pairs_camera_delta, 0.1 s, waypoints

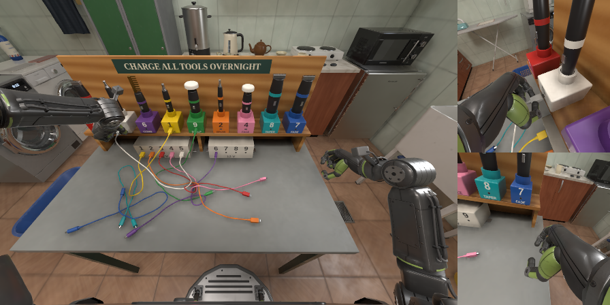R 338 60 558, -42 50 76, 28 -73 63, 17, tips 17 25 107, 17 69 107, 6 44 74, -10 40 66, -21 39 60. L -458 -77 641, -1 31 95, 100 4 -1, 4, tips 18 -33 107, 18 -58 109, 6 -45 63, -11 -43 56, -22 -42 50. Base. Head 0 46. Camera 557, 0 -70 -72

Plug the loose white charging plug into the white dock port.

R: position x=+0 y=+0 z=+0 rotation rx=+0.0 ry=+0.0 rz=+0.0 grip=+1 thumb thumb_x=+0 thumb_y=+0 thumb_z=+0 index index_x=+0 index_y=+0 index_z=+0 middle middle_x=+0 middle_y=+0 middle_z=-1 ring ring_x=+0 ring_y=+0 ring_z=+0 little little_x=+0 little_y=+0 little_z=-1 | L: position x=+0 y=-2 z=+1 rotation rx=+0.0 ry=-0.7 rz=+0.0 grip=-4 thumb thumb_x=+2 thumb_y=-27 thumb_z=-19 index index_x=+6 index_y=+26 index_z=-22 middle middle_x=+0 middle_y=+0 middle_z=+0 ring ring_x=+0 ring_y=+0 ring_z=+0 little little_x=+0 little_y=-1 little_z=-1 | base forward=+0 left=+0 turn_left=+0.0 | head pan=-0.1 tilt=-0.1
